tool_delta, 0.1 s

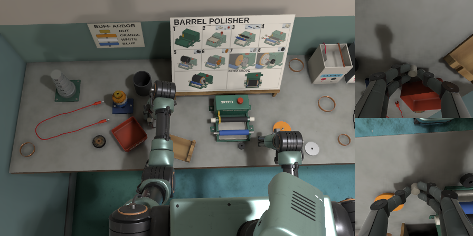R 352 1235 386, -1 95 31, -100 0 -3, 12, tips 0 -14 146, 12 15 147, -12 15 147. L -124 1236 478, -29 95 -9, 28 0 -96, 12, tips 0 15 145, 12 -15 146, -12 -14 147. Base. Camera 1256, -1 93 37, 100 1 0

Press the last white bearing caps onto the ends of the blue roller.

R500500500500500500488t500504498i500498499m500498499 L500500500500500500496t500501500i500504500m500501500 B500500500
